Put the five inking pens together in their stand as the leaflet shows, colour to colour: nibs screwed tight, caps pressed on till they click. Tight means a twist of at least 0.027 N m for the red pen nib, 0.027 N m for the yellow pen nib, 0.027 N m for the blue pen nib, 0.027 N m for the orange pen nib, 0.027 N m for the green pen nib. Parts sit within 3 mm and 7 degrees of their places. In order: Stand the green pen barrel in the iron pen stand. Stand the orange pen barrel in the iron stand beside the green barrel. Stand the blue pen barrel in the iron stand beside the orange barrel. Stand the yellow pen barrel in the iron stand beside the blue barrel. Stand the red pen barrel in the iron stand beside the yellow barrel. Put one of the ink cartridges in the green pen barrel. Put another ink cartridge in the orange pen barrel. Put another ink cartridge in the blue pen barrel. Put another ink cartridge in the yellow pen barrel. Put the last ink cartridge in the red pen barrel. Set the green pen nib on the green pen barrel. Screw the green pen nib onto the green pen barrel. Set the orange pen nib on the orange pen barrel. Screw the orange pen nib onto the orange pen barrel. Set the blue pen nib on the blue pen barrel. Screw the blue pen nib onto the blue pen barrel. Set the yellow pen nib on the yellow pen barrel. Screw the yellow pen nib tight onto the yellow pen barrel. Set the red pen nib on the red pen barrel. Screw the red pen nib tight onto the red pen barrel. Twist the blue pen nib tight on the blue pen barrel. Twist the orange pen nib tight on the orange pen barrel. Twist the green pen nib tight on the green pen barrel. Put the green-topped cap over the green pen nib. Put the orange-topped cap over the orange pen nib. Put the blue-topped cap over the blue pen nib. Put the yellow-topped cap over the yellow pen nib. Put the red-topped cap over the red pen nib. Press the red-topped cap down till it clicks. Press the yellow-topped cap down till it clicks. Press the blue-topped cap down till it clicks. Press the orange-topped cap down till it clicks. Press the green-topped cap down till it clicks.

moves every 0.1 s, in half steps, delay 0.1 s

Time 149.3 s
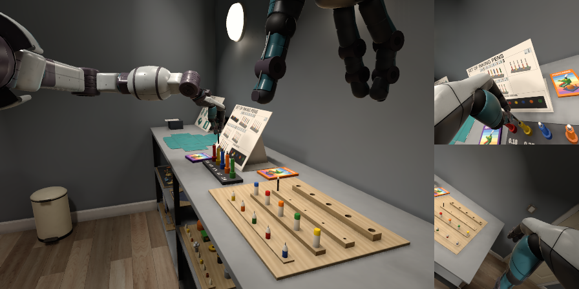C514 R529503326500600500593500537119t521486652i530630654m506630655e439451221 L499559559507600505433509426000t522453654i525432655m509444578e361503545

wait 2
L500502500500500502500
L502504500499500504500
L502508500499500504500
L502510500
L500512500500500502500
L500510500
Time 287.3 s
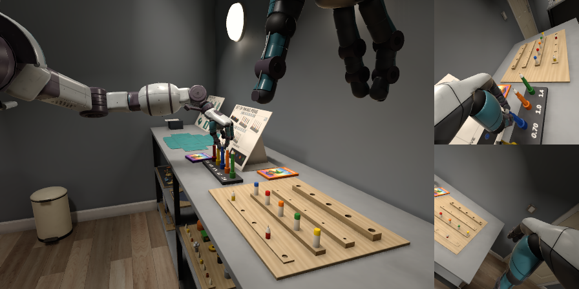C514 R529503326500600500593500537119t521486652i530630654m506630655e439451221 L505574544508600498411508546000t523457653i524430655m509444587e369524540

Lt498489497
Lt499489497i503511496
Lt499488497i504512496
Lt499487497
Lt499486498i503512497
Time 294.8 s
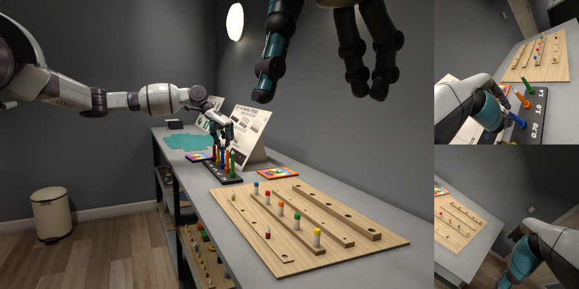C514 R528503326500600500593500537119t521486652i530630654m506630655e439451221 L505575544508600498411508546005t522460653i525427655m509444587e369525540

Lt502487498i501513498
Lt499489497i502512497
hold
Lt498489497i503511496
Lt498488497i503511496
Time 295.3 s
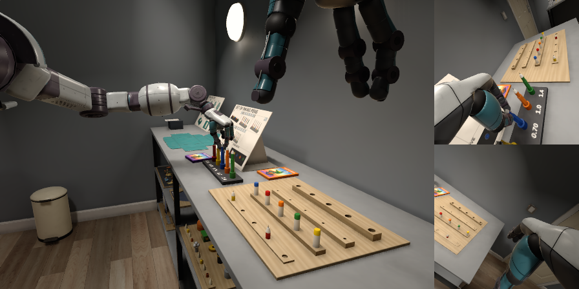C514 R528503326500600500593500537119t521486652i530630654m506630655e439451221 L505575544508600498411508546000t521457653i525431655m509444587e369525540

Lt498487497i504511496
Lt499486498i504512497
Lt500486498
Lt501486498i501513497
hold
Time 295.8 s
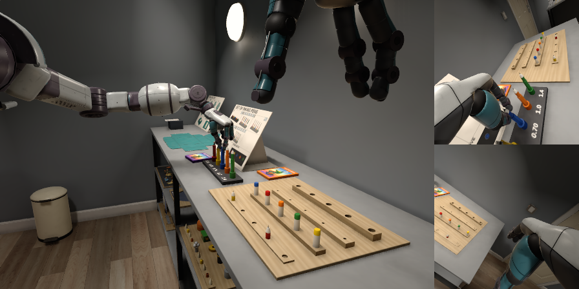C514 R528503326500600500593500537119t521486652i530630654m506630655e439451221 L505574544508600498411508546000t514453653i532433656m509444587e369524540

Lt497498499i502502499
Lt495501499i504499499
Lt496502500i504498500
Lt500504500i501495500
Lt506507500i495493500
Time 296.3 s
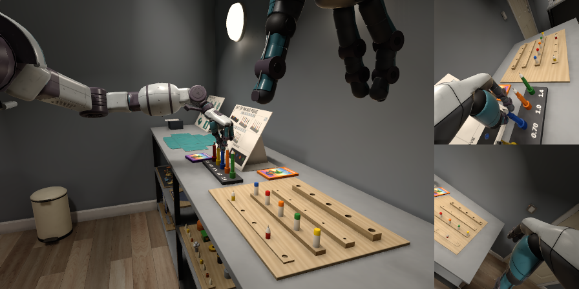C514 R529503327500600500593500537119t521486652i530630654m506630655e439451221 L505575544508600498411508546000t508453653i537434655m509444587e369525540

Lt512508500i490493500
Lt512506500i489495500
Lt508500500i493501500
Lt504493499i498507499
Lt502487498i501512498
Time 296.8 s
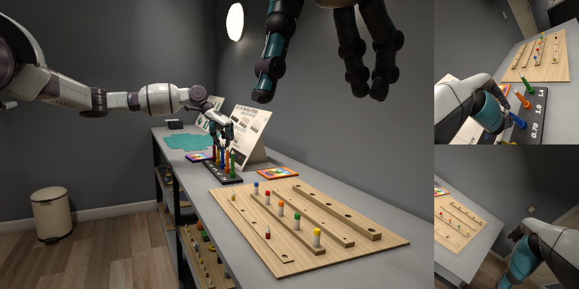C514 R529503326500600500593500537119t521486652i530630654m506630655e439451221 L505575544508600498411508546004t522460653i524428655m509444587e369525540

Lt499488497i502512497
hold
Lt498489497i502511496
Li503512496
Lt499488497i504512496
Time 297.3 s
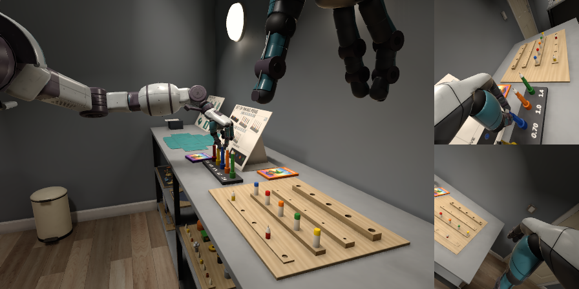C514 R529503326500600500593500537119t521486652i530630654m506630655e439451221 L505575544508600498411508546000t520457653i525431655m509444587e369525540

Lt499487497
Lt499486497i503513496
Lt500486498
Lt501487498i501513497
Lt497497500i502504500
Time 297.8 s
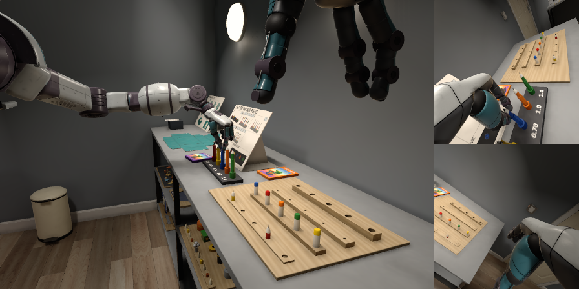C514 R528503326500600500593500537119t521486652i530630654m506630655e439451221 L505575544508600498411508546000t514453653i532434655m509444587e369525540

Lt496500500i503501500
Lt495501499i504499499
Lt498502499i502497499
Lt504506500i498491500
Lt510508501i492490500
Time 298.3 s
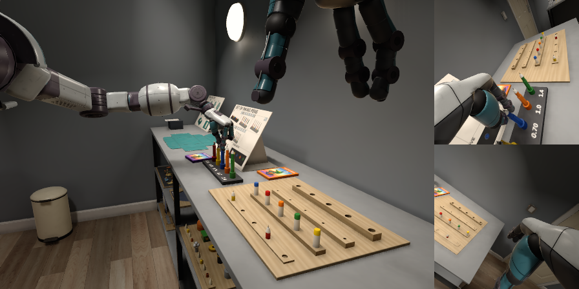C514 R529503327500600500593500537119t521486652i530630654m506630655e439451221 L505575544508600498411508546000t509454652i536435655m509444587e369525540

Lt512507500i489492500
Lt510502500i492498500
Lt505496499i496505499
Lt503489498i500511498
Lt501487497i501512497
